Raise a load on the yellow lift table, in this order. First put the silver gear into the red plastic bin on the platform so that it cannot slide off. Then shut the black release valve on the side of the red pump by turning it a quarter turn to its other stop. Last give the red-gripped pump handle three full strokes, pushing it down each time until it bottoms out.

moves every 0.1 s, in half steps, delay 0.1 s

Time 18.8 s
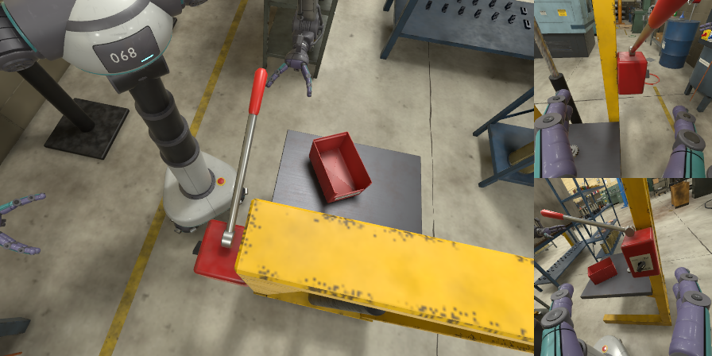C565 R399621282597522506500526403083t500450596i508549597m492549597e356564309 L518621365475525407404509528083t500550596i508451597m492451597e515556401

hold
L500502500
R500506500e500506500 L500506500e500506500
R500514500e500514500 L500512500e500514500
R500520500e500520500 L500520500e498520500
R500526500e500526500 L500526500e500526500
R500532500e500532500 L500532502e500532500
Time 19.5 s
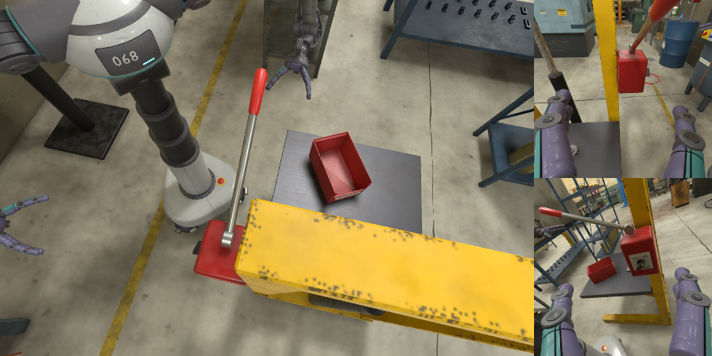C565 R399624282597522506500526403083t500450596i508549597m492549597e356567309 L518624365475525407404509528083t500550596i508451597m492451597e515559401

R500538500e500538500 L500538502e500538500
R500544502e500544500 L500544500e502544500
R500548502e498548498 L500548500e504548500
R500546500e498546498 L500546500e502546500
R500542500e500542500 L500542500e500542500
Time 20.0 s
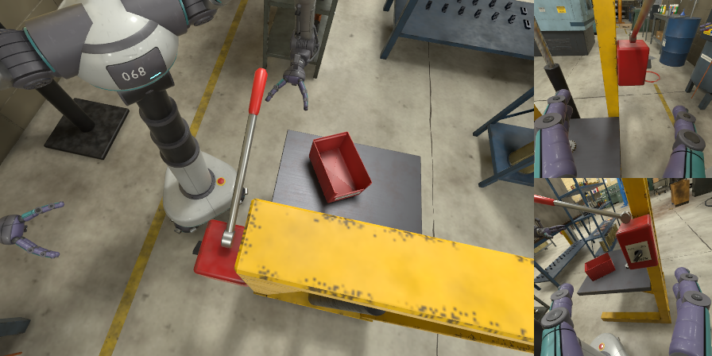C565 R400635283597522506500526403083t500450596i508549597m492549597e356578308 L518635365475525406404509528083t500550596i508451597m492451597e515571401

R500542500e500542500 L500542500e500542500
R500540500e500542500 L500540500e500542500
R500540500e500542500 L500540500e500540500
R500540500e500542500 L498540500e500540500
R498542500e500542500 L498542500e500542500
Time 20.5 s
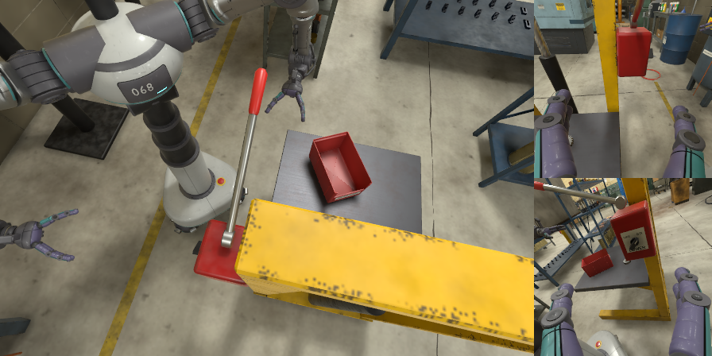C565 R400647282597522506500526403083t500450596i508549597m492549597e356589308 L518647365475525406404509528083t500550596i508451597m492451597e516582401

R500540500e500540500 L500540500e500540500
R500538500e500538500 L500538500e500538500
R500536500e500536500 L500536500e500538500
R500536500e500538500 L500538502e500538500
R500538502e500538500 L500538502e500538500
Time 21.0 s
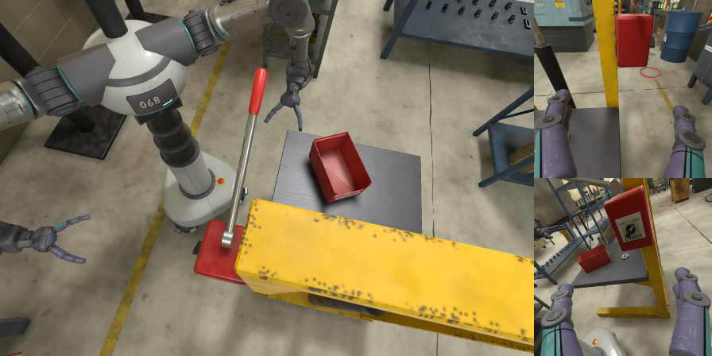C565 R399658282597522506500526403083t500450596i508549597m492549597e356600308 L518658365475525406404509528083t500550596i508451597m492451597e516593401

R500538502e500538500 L500538500e500538500
R500538500e500538500 L500538500e500538500
R500538500e500540500 L500538500e500538500
R500538500e500540500 L500538500e500538500
R500538500e500540500 L500538500e500538500
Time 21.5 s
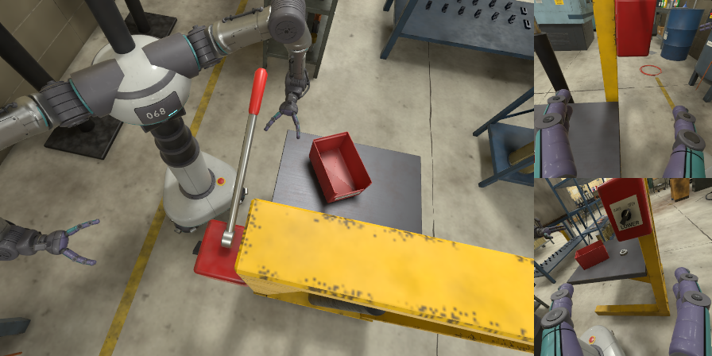C565 R399669283597522506500526403083t500450596i508549597m492549597e356611308 L518668365475525406404509528083t500550596i508451597m492451597e516604401

R500538500e500540500 L500538500e500540500
R500538500e500540500 L500538500e500540500
R500538500e500538500 L500538500e500538500
R500538500e500538500 L500538500e500538500
R500538500e500538500 L500538500e500538500
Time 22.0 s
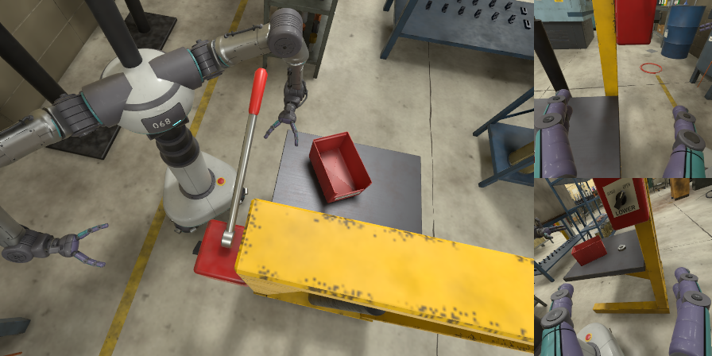C565 R400679282597522506500526403083t500450596i508549597m492549597e356622308 L518679365475525406404509528083t500550596i508451597m492451597e516614401

R500538500e500538500 L500538502e500538500
R500536500e500536500 L500536502e498538500
R500538500e500540500 L500538500e500540500
R500538502e500538500 L500538500e500538500
R498538502e500538500 L500538500e500538500
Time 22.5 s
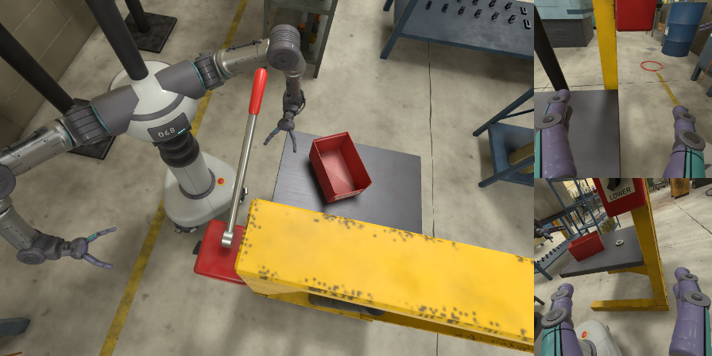C565 R400690282597522506500526403083t500450596i508549597m492549597e356632308 L518689365475525406404509528083t500550596i508451597m492451597e516625401

R500538500e500540500 L500540500e500540500
R500540500e500540500 L500540500e500540500
R500538500e500538500 L500536500e498538500
R500538500e500540500 L500538500e498538500
R500540500e500542500 L500542500e500542500
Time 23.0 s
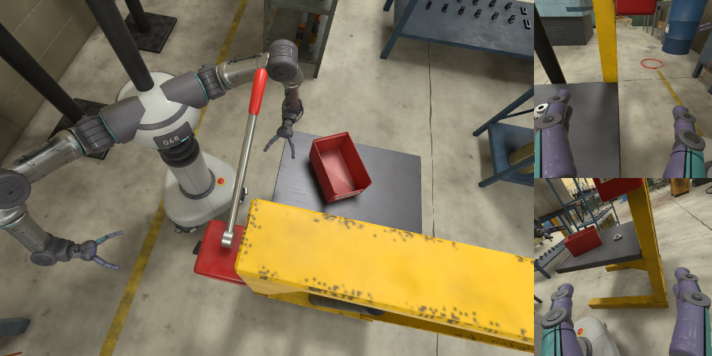C565 R399700283597522506500526403083t500450596i508549597m492549597e356643308 L518700365475525406404509528083t500550596i508451597m492451597e516636401

R500542500e500542500 L500542500e500542500
R500542500e500542500 L500540500e500540500
R500542500e500542500 L500540500e500540500
R500538500e500538500 L500538500e498538500
R500532500e502534502 L500532500e496534498
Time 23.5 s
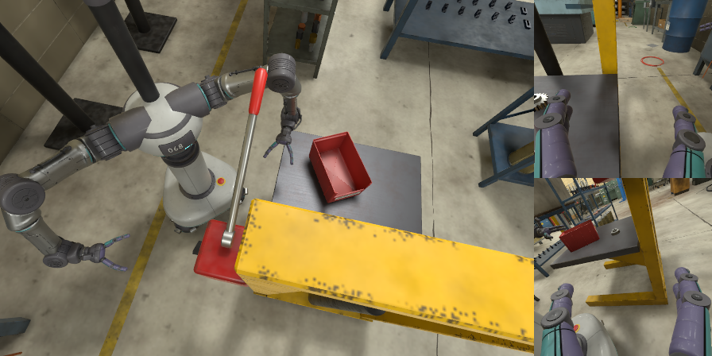C565 R400712282597522506500526403083t500450596i508549597m492549597e356654308 L518712365475525406404509528083t500550596i508451597m492451597e516647401

R500524500e502526502 L498526500e494528498
R498518502e502520502 L498520500e496520500
R500512502 L500512502
R500506500
hold
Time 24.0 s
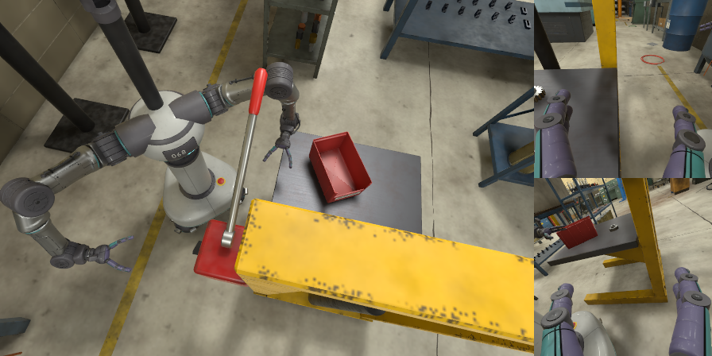C565 R399718283597522506500526403083t500450596i508549597m492549597e356661309 L518718365475525407404509528083t500550596i508451597m492451597e515654401

L500502500
hold
hold
L511500487504492502500
L521498473508482504500
L532498462512476505500
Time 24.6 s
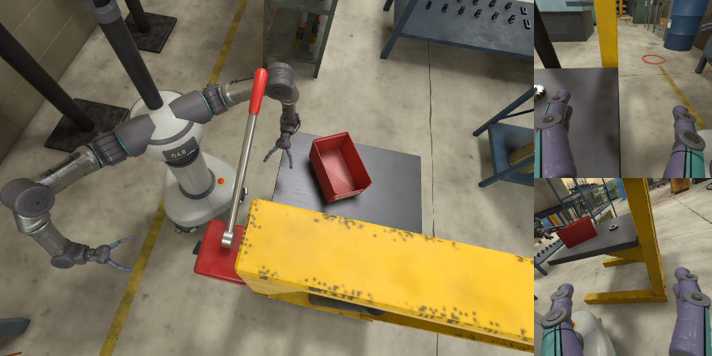C565 R399718283597522506500526403083t500450596i508549597m492549597e356661309 L519718364477526406404508526083t500550596i508451597m492451597e515654401

L539498452514470505500
L541496448514468505500
L541496450514468507500
L543496450514468507500
L541496448514466507500
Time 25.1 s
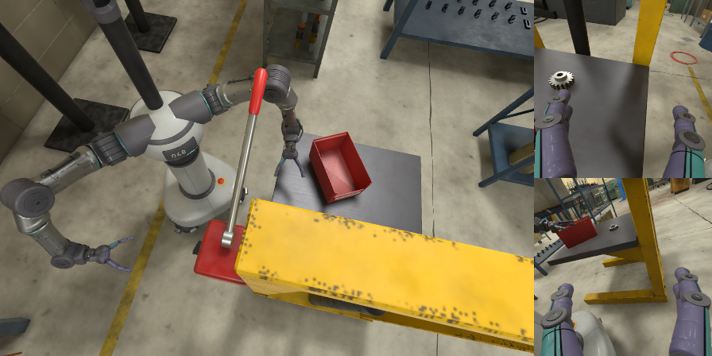C565 R399718283597522506500526403083t500450596i508549597m492549597e356661309 L531718351503538407400500497083t500550596i508451597m492451597e510649392

L541496448514466507500
L541498448516468507500
L543498448516468505500
L543496448514468505500
L543496448514468505500
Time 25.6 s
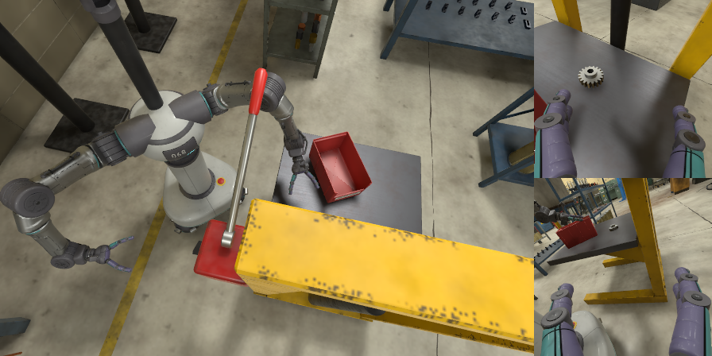C565 R399718283597522506500526403083t500450596i508549597m492549597e356661309 L542717338525549417405497469083t500550596i508451597m492451597e505647384

L541496448514468507500
L541496448514466507500
R500500500 L543496448516468507500
L541498450516470507500
L539498454514472505500
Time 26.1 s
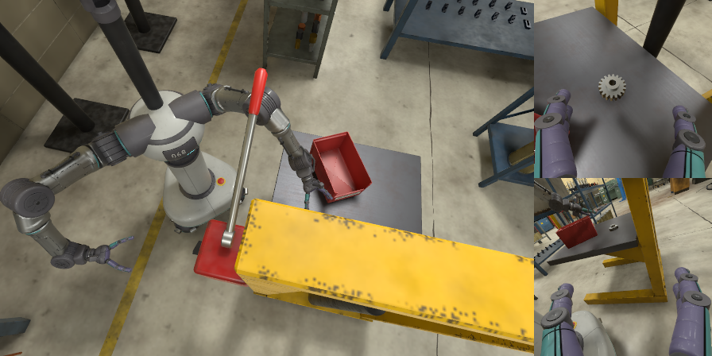C565 R399718282597522506500526403083t500450596i508549597m492549597e356661309 L553716324544562435419497442083t500550596i508451597m492451597e502651375

L530498462510476503500
L525496473508480502500
L515498487
hold
hold
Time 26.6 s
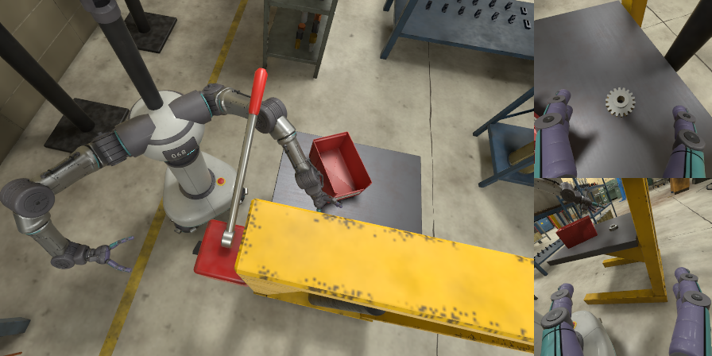C565 R399718282597522506500526403083t500450596i508549597m492549597e356661309 L561716315553568450432500427083t500550596i508451597m492451597e507660374

hold
L504522494496502496500t500497500i500502500m500502500
L511546491490504491500t500490503i500508502m500508502
L517566487487508487500t500499500i500501500m500501500
L519580483483510483500t500495501i500504501m500504501
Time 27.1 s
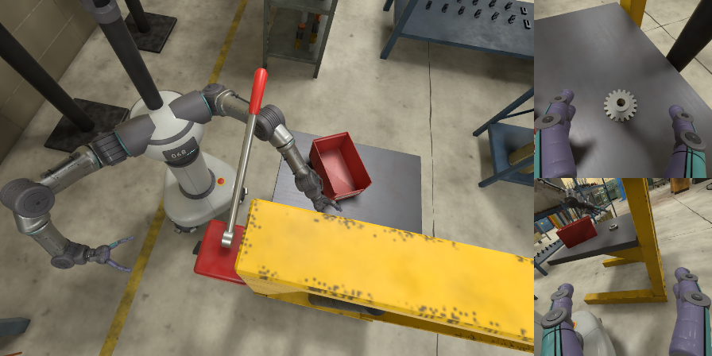C565 R399718282597522506500526403083t500450596i508549597m492549597e356661309 L563723314555564446430500428079t500545597i508455598m492455598e506663370

L519586481481508481500t500485502i500512502m500512502
L517582483483502483500t500499500i500501500m500501500
L515572487485494485500t500505498i500496498m500496498
L510558493489490487500t500510497
L504540496492490492500
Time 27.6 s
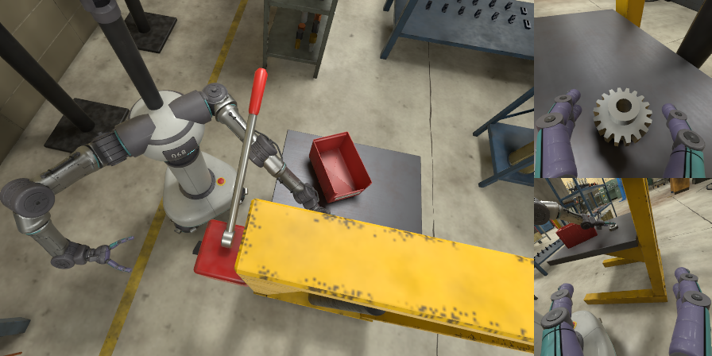C565 R399718282597522506500526403083t500450596i508549597m492549597e356661309 L567744309563546437429500430075t500543597i508457598m492457598e502692362

L500526498494494496500
L498514498
L500504500
hold
hold
hold
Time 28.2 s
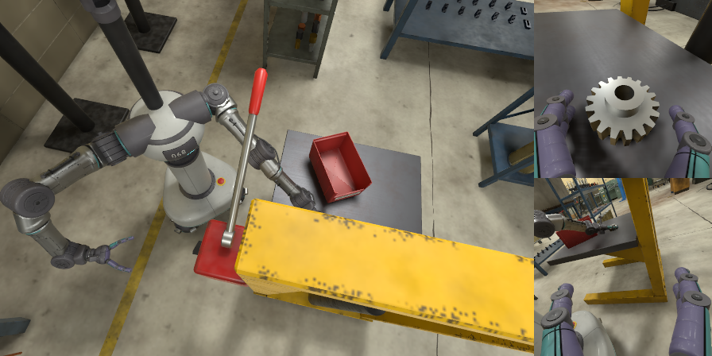C565 R399718282597522506500526403083t500450596i508549597m492549597e356661309 L567749308566542438431500427082t500547596i508453596m492453596e501704366

hold
hold
L502498502
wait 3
Lt500495500i500505500m500505500
Lt500492500i500508500m500508500
Lt500489500i500511500m500511500
Lt500490500i500511500m500511500
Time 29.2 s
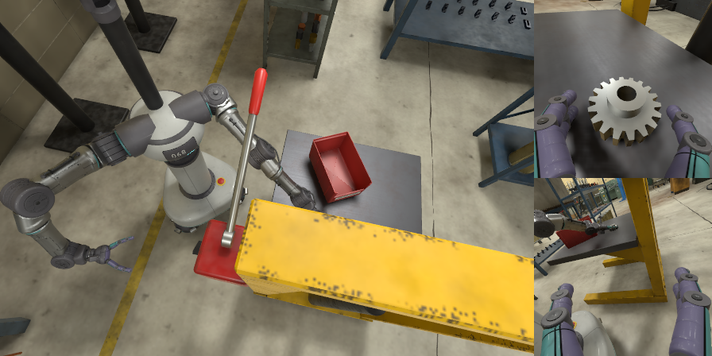C565 R399718282597522506500526403083t500450596i508549597m492549597e356661309 L568749309566542438431500427074t500543596i508457596m492457596e501704366

Lt500493500i500506500m500506500
Lt500499501i500501501m500501501
Lt500491502i500510501m500510501
Lt500472496i500524497m500525497
Lt500457485i500536490m500537490
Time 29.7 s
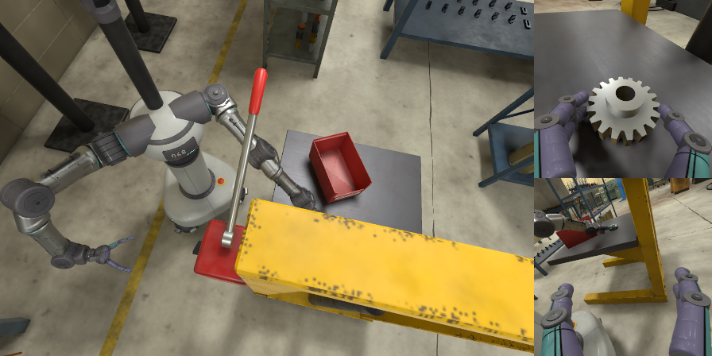C565 R399718282597522506500526403083t500450596i508549597m492549597e356661309 L568749309566542438431500427058t500536597i508467597m492466597e501704366

Lt500459485i500527492
R508492500502500498500 L500490500502498502500t500464487i500516495
R520478499506502496500 L498476502506496504500t500471491i500510498m500530494
R534464500510504493500 L498454504508496508500t500480495i500504499m500524496
R546452500515506489500 L495432510511494515500t500488498i500499500m500518498
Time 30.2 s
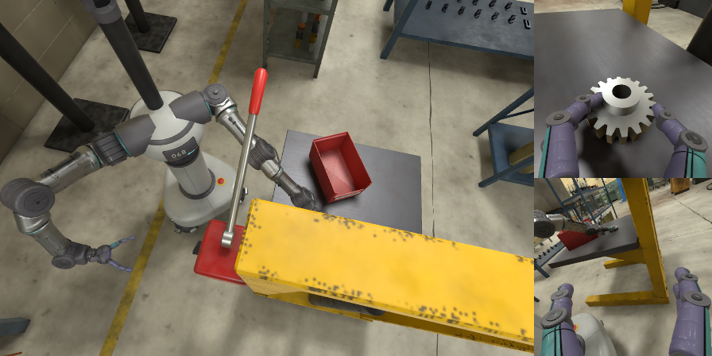C565 R403715282598520505499529404083t500450596i508549597m492549597e358659309 L568745309566545440433501426047t500531596i508479597m492466597e501694362

R552444499517506489500 L495416516513496517500t500492499i500497500m500516499
R552444499517506489500 L495408522513500515500t500498500i500500499m500513499
R554444499517506487500 L497408526513500515500t500503500i500496500m500498500
R554444499517506487500 L497404526513500515500t500507501i500493500m500492501
R542454498515506491500 L501422524511502511500t500507501i500491501m500490501
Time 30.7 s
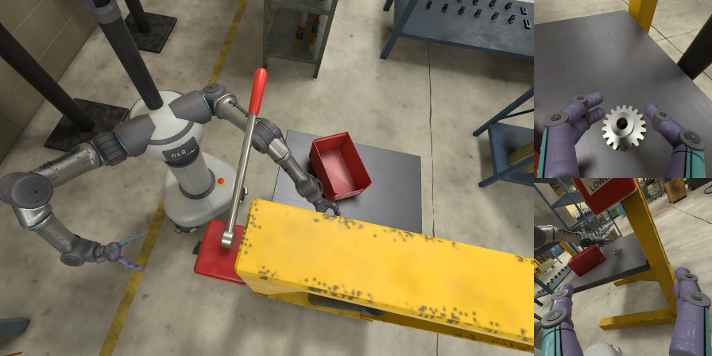C565 R415702282599510503498542409083t500450596i508549597m492549597e360652311 L567725314561559447435500424036t500525596i508478596m492479596e504669366

R520476499 L501462514t500505500
L500492504500502502500t500503500i500496500
R500500500
hold
L500504500t500502500i500498500m500498500
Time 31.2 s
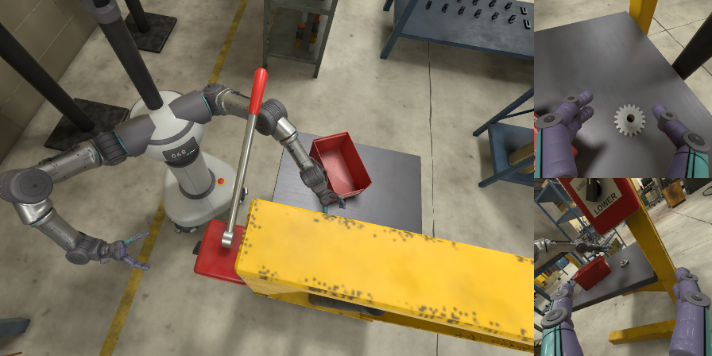C565 R421696282600506500498548412083t500450596i508549597m492549597e362650312 L567715317557565449433500425051t500532596i508469597m492469597e507661373

L498520496500502500500t500506500i500494500m500494500
L497538490500504500500t500509500i500491500m500491500
L495554486500504500500t500511500i500489500m500489500
L495564486500506500500t500511500i500489500m500489500
L495568484498506500500
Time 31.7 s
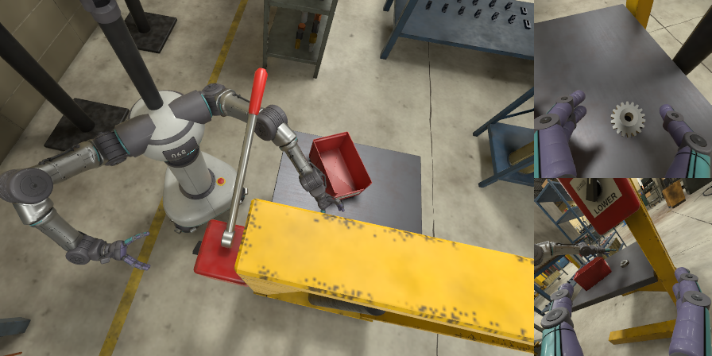C565 R421696282600506500498548412083t500450596i508549597m492549597e362650312 L566723315556565448432500427067t500540596i508461597m492461597e508666371

L495570486498506500500
L495570486500506498500
L499566488
L499556490500502500500
L500544496
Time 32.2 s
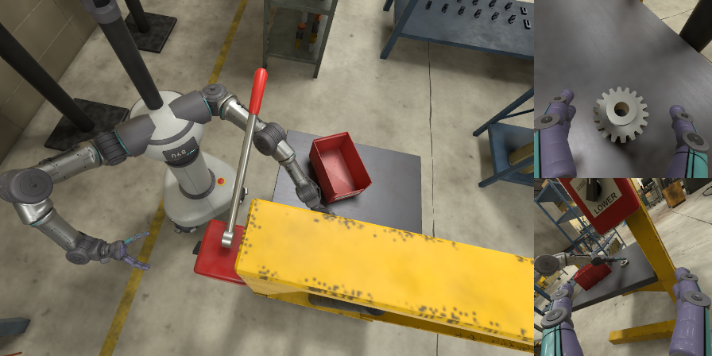C565 R421696282600506500498548412083t500450596i508549597m492549597e362650312 L565743311553564445428500430083t500547596i508453597m492454597e509688368

L502530498
L504518500
L502508502
L500502500
hold
